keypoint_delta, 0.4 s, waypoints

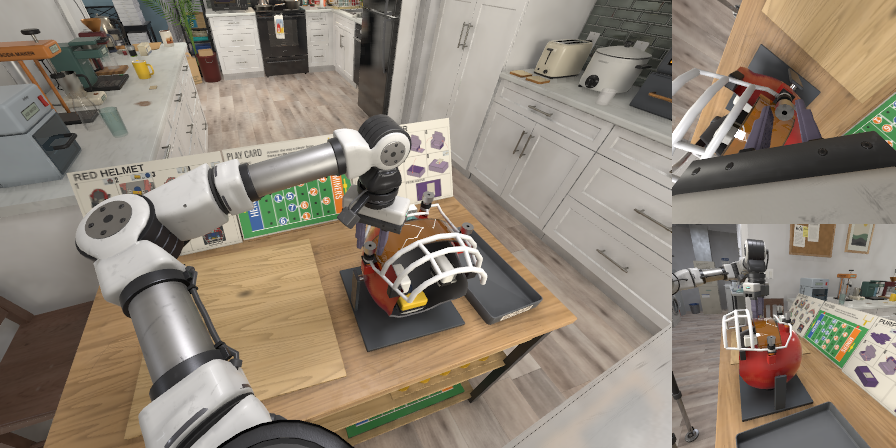R 70 423 391, 0 100 0, -91 0 42, 32. Base. Head -25 43. Camera 701, 0 68 73, 100 0 0

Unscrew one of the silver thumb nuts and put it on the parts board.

R499500500466500505537500495 B500500500 E499500
